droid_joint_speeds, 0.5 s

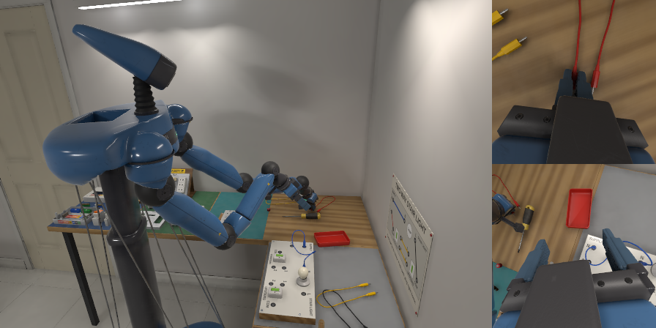R joints -41 32 98 -15 -94 21, 585 147 237, 60 18 -78, 25 -97 -3, 89. L joints 17 42 42 -16 -59 34, 716 470 18, 35 36 -87, 72 -70 0, 10. Torso joints 675. Base. Camera 332 -1032 888, 2 93 -36, 100 -4 -6

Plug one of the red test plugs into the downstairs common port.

[0.01, -0.01, 0.00, 0.04, 0.01, -0.05, 0.05, 0.00, -0.24, 1.00, 0.21, -0.49, -0.44, 1.00, 0.000, 0.000, 0.000, 0.000]
